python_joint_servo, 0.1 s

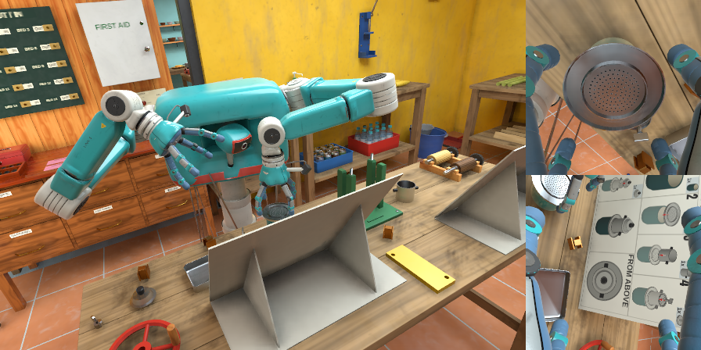R joints 59 41 -19 129 83 -88 94, 387 -78 1097, 25 69 -68, 97 -22 14, 126, tips 0 -73 123, 72 0 123, 0 72 123, -72 0 123. L joints 91 45 -83 126 -90 78 124, 326 102 909, 0 -2 -100, 90 43 -1, 108, tips 0 61 123, 61 0 123, 0 -60 124, -61 0 124. Torso joints 410. Base. Camera 1050 -43 1358, -89 14 -43, 20 97 -11
right.servo_j([1.029, 0.723, -0.332, 2.255, 1.451, -1.541, 1.635])
right.gripper.move(0.126)
right.move_thumb(0.000, -0.073, 0.123)
right.move_index(0.072, 0.000, 0.123)
right.move_middle(0.000, 0.072, 0.123)
right.move_ring(-0.072, 0.000, 0.123)
left.servo_j([1.592, 0.787, -1.454, 2.197, -1.567, 1.354, 2.170])
left.gripper.move(0.108)
left.move_thumb(0.000, 0.061, 0.123)
left.move_index(0.061, 0.000, 0.123)
left.move_middle(0.000, -0.060, 0.124)
left.move_ring(-0.061, 0.000, 0.124)
torso.move(0.410)
base.move(0.000, 0.000, 0.000)

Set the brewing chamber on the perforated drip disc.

left.servo_j([1.612, 0.799, -1.432, 2.200, -1.531, 1.370, 2.162])
left.gripper.move(0.109)
left.move_middle(0.000, -0.061, 0.123)
left.move_ring(-0.061, 0.000, 0.123)
